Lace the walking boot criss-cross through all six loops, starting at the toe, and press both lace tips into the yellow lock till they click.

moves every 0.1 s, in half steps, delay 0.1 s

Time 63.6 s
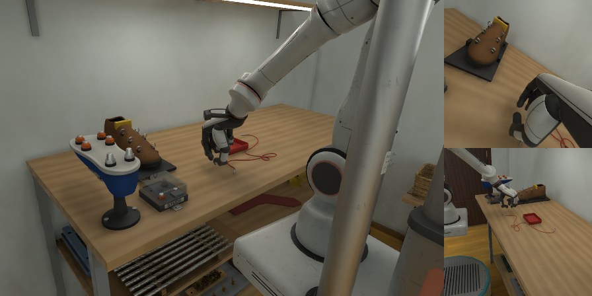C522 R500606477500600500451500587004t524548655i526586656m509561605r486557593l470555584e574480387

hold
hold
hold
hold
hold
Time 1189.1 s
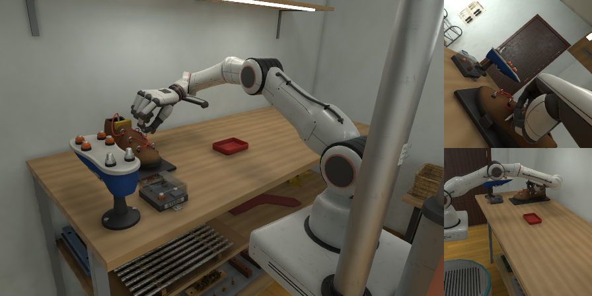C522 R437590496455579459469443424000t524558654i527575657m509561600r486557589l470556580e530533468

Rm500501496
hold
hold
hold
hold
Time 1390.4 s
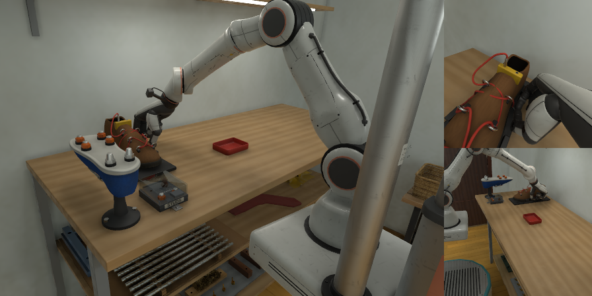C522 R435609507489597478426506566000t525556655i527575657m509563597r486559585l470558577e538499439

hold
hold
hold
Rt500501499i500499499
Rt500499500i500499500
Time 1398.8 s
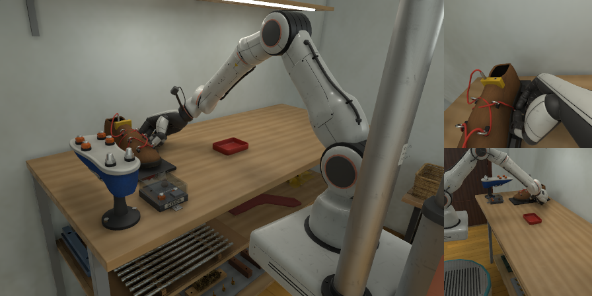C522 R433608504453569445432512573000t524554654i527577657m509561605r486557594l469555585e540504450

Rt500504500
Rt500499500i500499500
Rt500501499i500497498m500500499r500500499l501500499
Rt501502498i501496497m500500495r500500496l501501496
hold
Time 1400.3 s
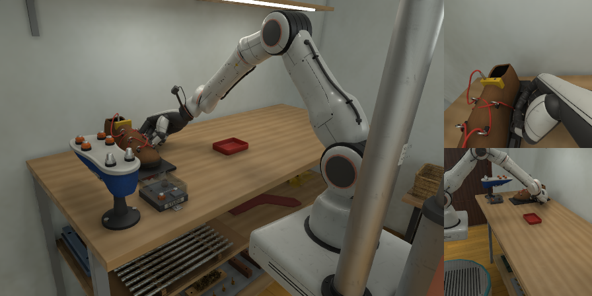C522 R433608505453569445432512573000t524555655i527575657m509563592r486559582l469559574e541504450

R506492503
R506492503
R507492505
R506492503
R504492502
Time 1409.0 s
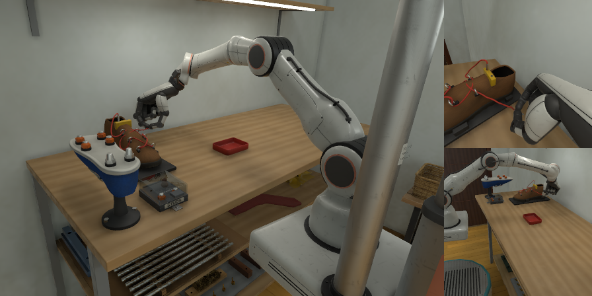C522 R436598526493594468403500523000t525555655i526575657m509564590r486561580l469559573e534519461

R503498503
R503498503
hold
hold
hold
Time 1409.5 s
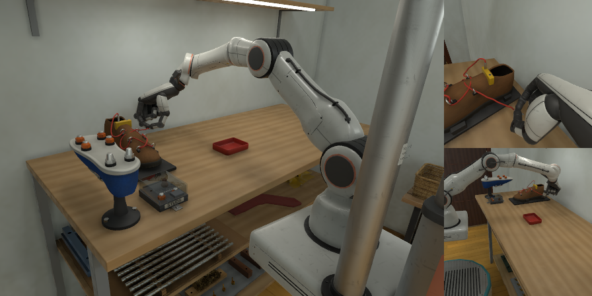C522 R436598527493594468403500523000t525555655i526575657m509564590r486561580l469559573e534520462

hold
R501498501
R503498503499498501500
R503500506
R503502506
R503500506
R504498504
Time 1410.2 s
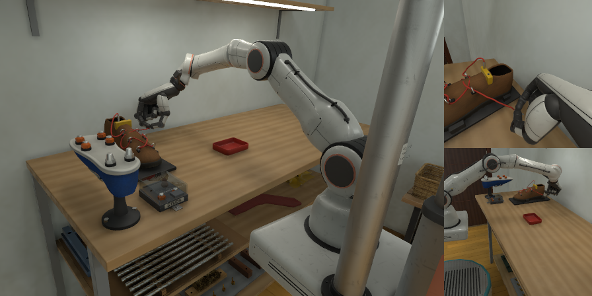C522 R436599528493594467402500522000t525555655i526575657m509564590r486561580l469559573e534522463

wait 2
R501498499
hold
Rt500508495i501493497m500500499l501501499
hold
R501496499496502501500
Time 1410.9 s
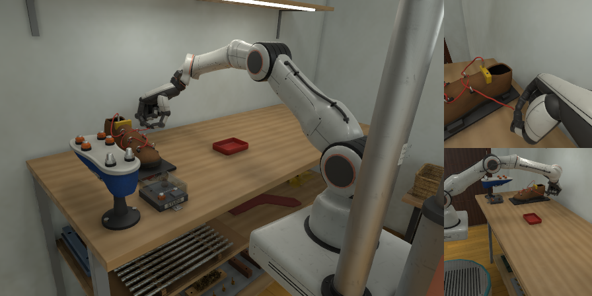C522 R437599529493594467402500522000t524555654i526575657m509564589r486561580l469560572e534523463

R502492496493504504500
R502488493488506505500
R502482490483508505500
R502482490478510506500
R505482490478510509500
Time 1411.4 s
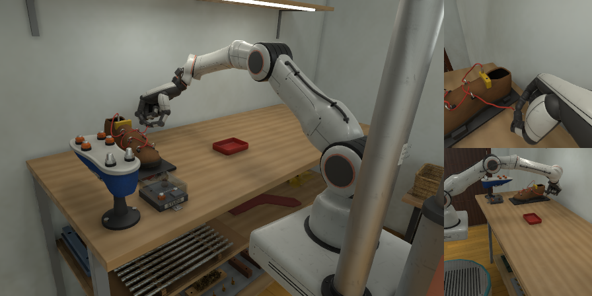C522 R436596527487590457404500527000t524555654i526575657m509564589r486561580l469560572e535523465

R503482489478512509500
R502480487477512507500
R502480487477510507500
R503484489478510509500
R502484487478510509500
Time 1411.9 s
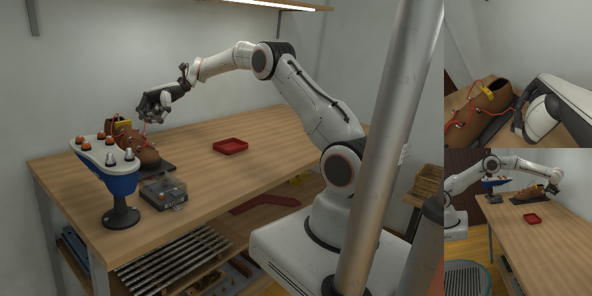C522 R436591523476578442407499538000t524555654i526575657m509564589r486561580l469560572e538521465

R504482486477510507500
R501482486478508509500
R498484486478506509500
R497484484480504510500
R497486484478504512500
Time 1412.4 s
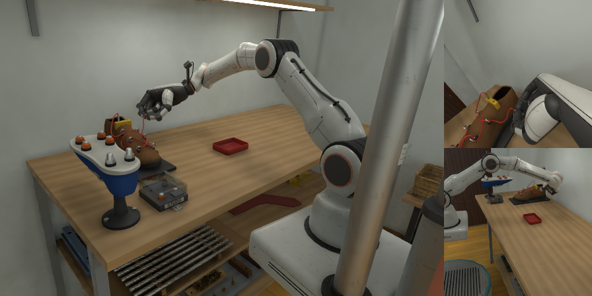C522 R435585519465562430411500545000t524555654i526575657m509564589r486561580l469560572e539521466

R495484486478504512500
R494486484478502512500
R495486483478502512500
R495486483478504512500
R495484483478504512500
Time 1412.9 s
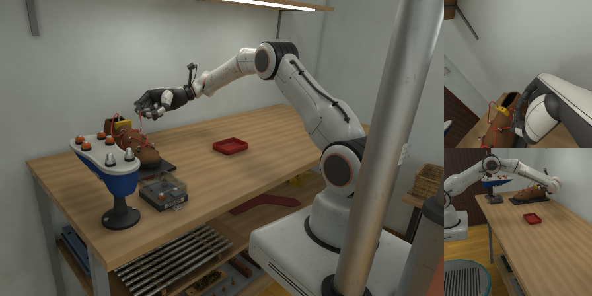C522 R432581514457543421412500548000t524555654i526575657m509564589r486561580l469560572e539522467

R494484484478504512500
R494486484478502512500
R492488483478502512500
R491492484480502513500
R491494484480502513500
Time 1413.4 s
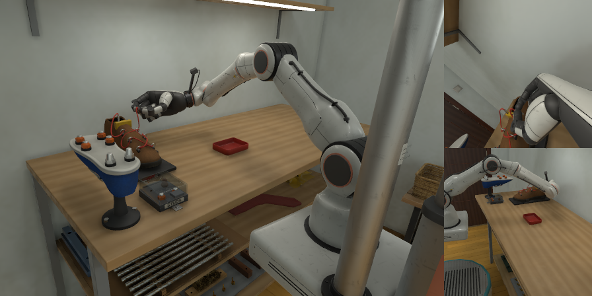C522 R429576509451521416414500550000t524555654i526575657m509564589r486561580l469560572e538523467

R491496484478502512500
R492496485480502510500
R495496488484500509500
R496496493490500507500
R499496496
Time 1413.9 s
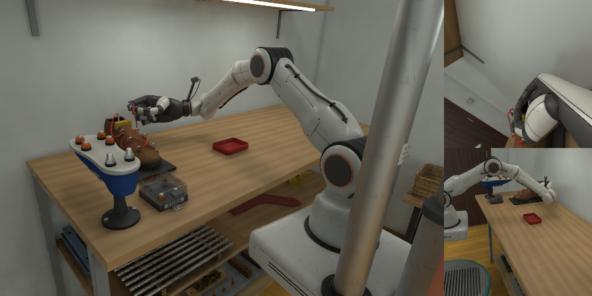C522 R427574506449502414414501551000t524555654i526575657m509564589r486561580l469560572e536526467

hold
hold
hold
R501500499500504500500
R502500496500510500500
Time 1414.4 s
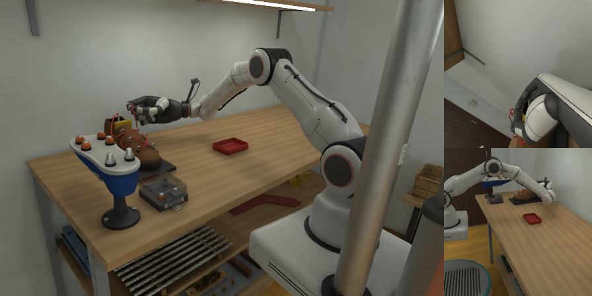C522 R426574506447500415415501553000t524555654i526575657m509564589r486561580l469560572e536525467

R500498492501516501500
R500496492501520501500
R498498491500524500500
R498498491500526500500
R498498489500526500500
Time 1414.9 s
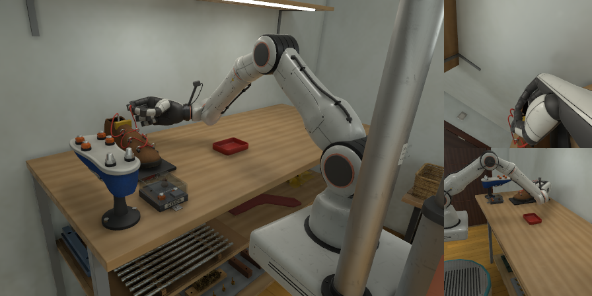C522 R425574505432500427427500568000t524555654i526575657m509564589r486561580l469560572e538515460

R498498489500526500500
R498500489500526500500
R496500487500526500500
R496498487500526500500
R498498489500524500500
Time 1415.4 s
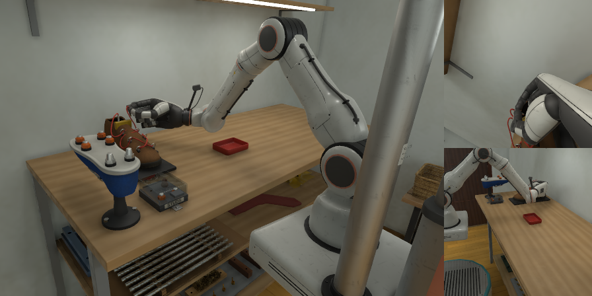C522 R423575503416501446446500584000t524555654i526575657m509564589r486561580l469560572e539506451

R496498490500524500500
R496498490500522500500
R496498490500516500500
R499498493500512500500
hold
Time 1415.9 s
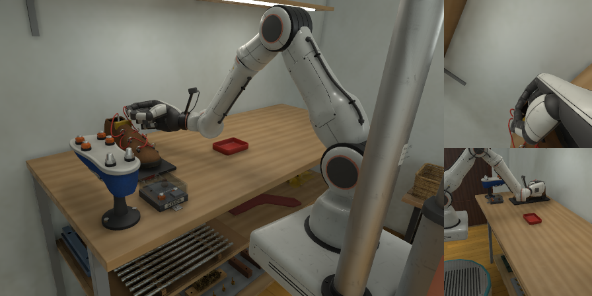C522 R421575502407501463463500593000t524555654i526575657m509564589r486561580l469560572e539501444

hold
hold
hold
R503498500497500503500t501510495
R501498499497500506500t502512493i502490495
R500498500494500508500t502513493
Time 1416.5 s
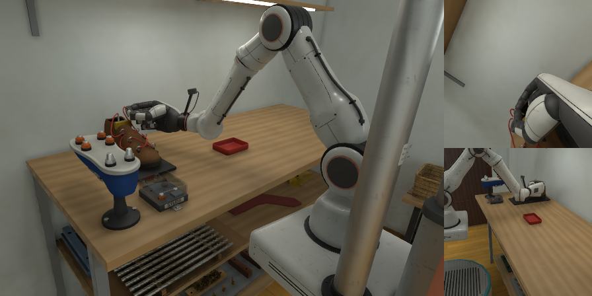C522 R421575502407499463463500593000t524555654i526575657m509564589r486561580l469560572e539502444

R500498500491498511500
R500500500489498515500
R500500500489500515500
R501500499491500514500
R503500500492500510500
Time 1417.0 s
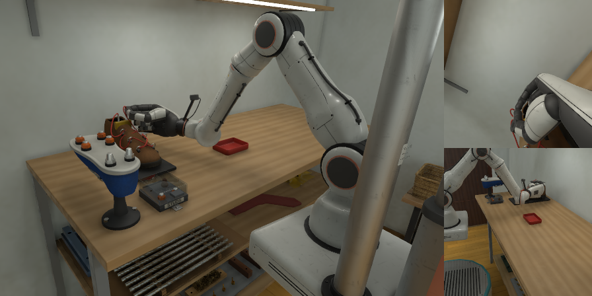C522 R421574502408485463462504592000t524556655i527575657m509564589r486561580l469560572e535506447

R503504500495500507500
R503504500
R501504499
hold
R503500500
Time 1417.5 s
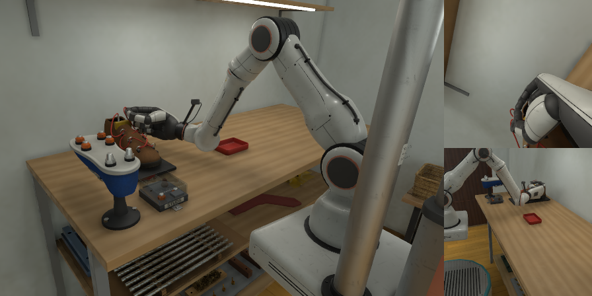C522 R421576502409481463462505592000t524556655i527575657m509564589r486561580l469560572e534508448

hold
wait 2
R501500499
R501502499
R503502500
R503500500
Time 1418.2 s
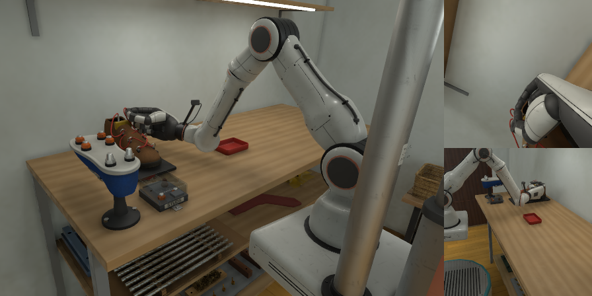C522 R421576502409481463462505592000t524556655i527575657m509564589r486561580l469560572e533508449

hold
hold
R503500500
R503504500
R503504500
R501502499t502512494i503488493r499500499
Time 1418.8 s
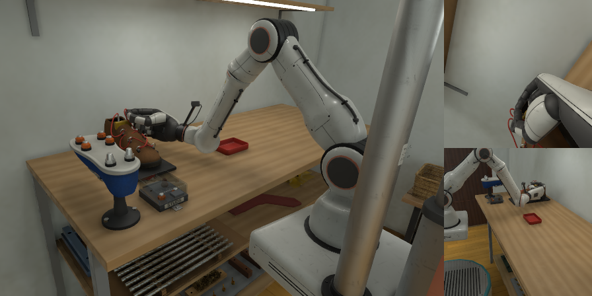C522 R421577502409481463462505592000t524556655i527575657m509564589r486561580l469560572e533509449

R503502500
hold
hold
R500498500
hold
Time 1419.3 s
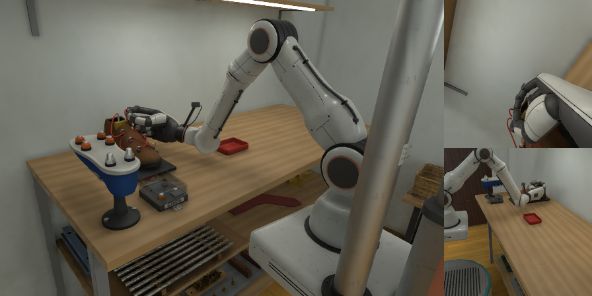C522 R421578502409481463462505592000t526555655i531574657m509564589r485561579l469560572e533509449

R500500500
R500504500
hold
hold
R501502499
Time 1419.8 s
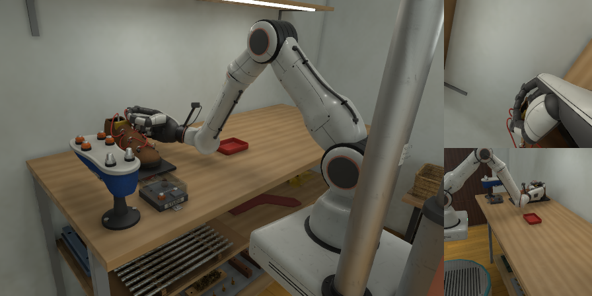C522 R421578502409481463462505592000t526555655i531574657m509564589r485561579l469560572e533509450

hold
hold
R500504500
R500506500
hold
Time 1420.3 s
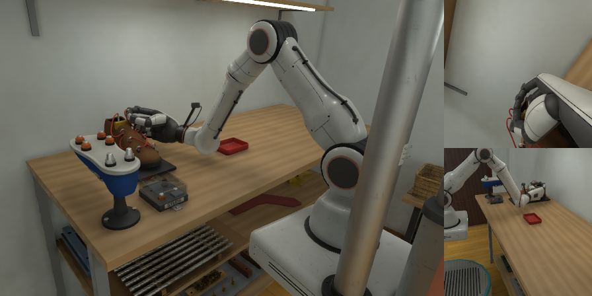C522 R421578502409481463462505592000t526555655i531574657m509564589r485561579l469560572e532509450

R501506499
hold
hold
R500508500
R500510500
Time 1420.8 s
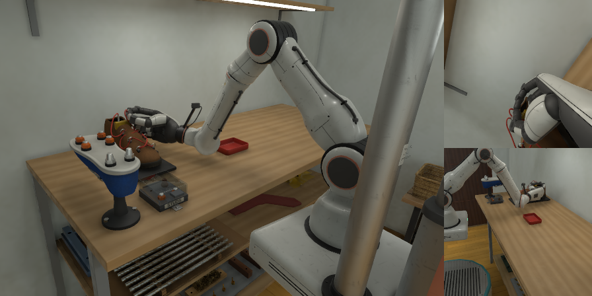C522 R421579502409481463462505592000t526555655i531574657m509564589r485561579l469560572e532510450

hold
hold
R501508499
hold
hold
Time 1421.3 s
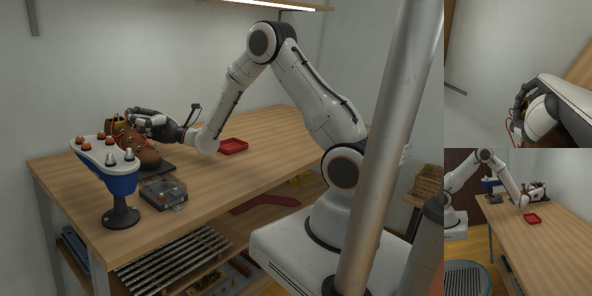C522 R421579502409481463462505592000t526555655i531574657m509564589r485561579l469560572e532510450

R500510500
R500512500
R501512499
hold
R500510497
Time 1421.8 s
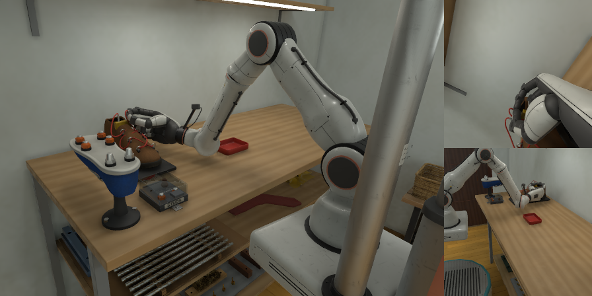C522 R421580502409481463462505592000t527555655i531574657m509564589r485561579l469560572e532510450

hold
hold
hold
R500504500500500497500
R500506500502500496500
R501506499503500494500
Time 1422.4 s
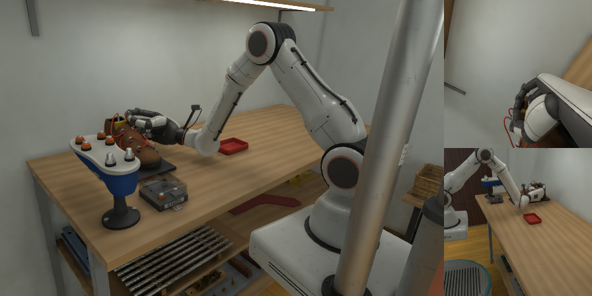C522 R421580502409482463462505592000t527555655i531574657m509564589r485561579l469560572e532510450

R501508499
R501508499500498497500
hold
hold
R501510499
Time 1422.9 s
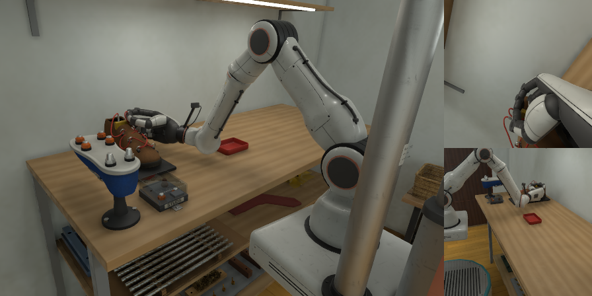C522 R421580502409485463461505592000t527555655i531574657m509564589r485561579l469560572e533509450

R501514499
hold
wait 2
R501514499
R500516500
hold
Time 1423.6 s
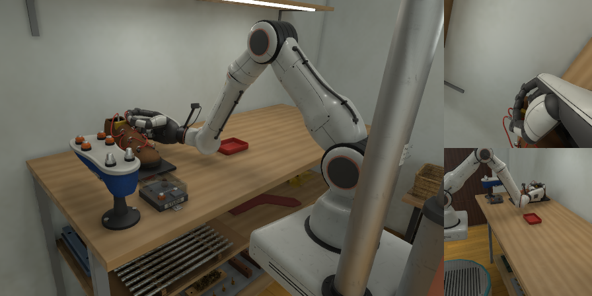C522 R421581502409485463461505592000t527555655i531574657m509564589r485561579l469560572e532510450

R501512499
hold
hold
hold
R500508500
R500504500
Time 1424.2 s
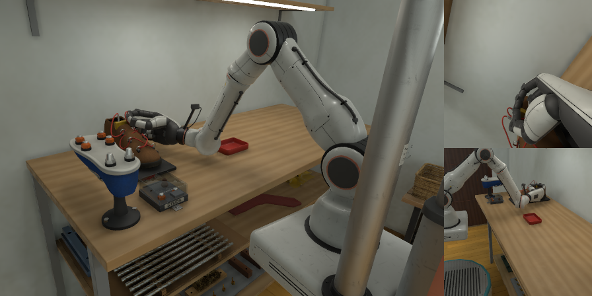C522 R421581502409485463461505592000t528555655i531574657m509564589r485561579l469560572e532510450

R501502499
R501498499
R500494500
R500492500
R500488500
